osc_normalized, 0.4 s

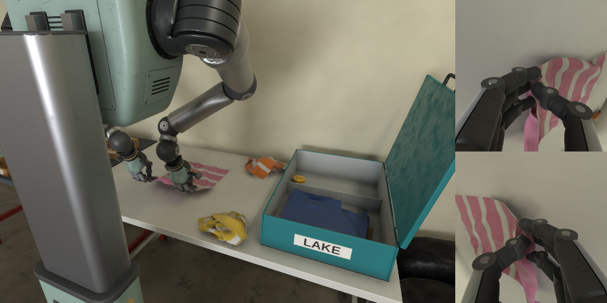R 396 44 72, 49 1 -87, -87 0 -49, 0, tips 0 -8 144, 23 -6 144, 0 8 149, -23 -5 144. L 401 253 68, 48 -1 -88, 88 -1 48, 0, tips 0 10 143, 23 3 144, 0 -8 149, -23 1 144. Base. Camera -416 -487 648, 84 37 -41, 40 -92 -1

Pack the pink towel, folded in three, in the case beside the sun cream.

[-0.336, 0.005, -0.102, 0.002, 0.192, 0.000, 0.99, 0.000, 0.000, 0.000, 0.000, 0.000, 0.000, 0.000, 0.000, 0.000, 0.000, 0.000, 0.000, -0.337, 0.007, -0.099, -0.009, 0.186, 0.002, 1.00, 0.000, 0.000, 0.000, 0.000, 0.000, 0.000, 0.000, 0.000, 0.000, 0.000, 0.000, 0.000, 0.000, 0.000, 0.000]
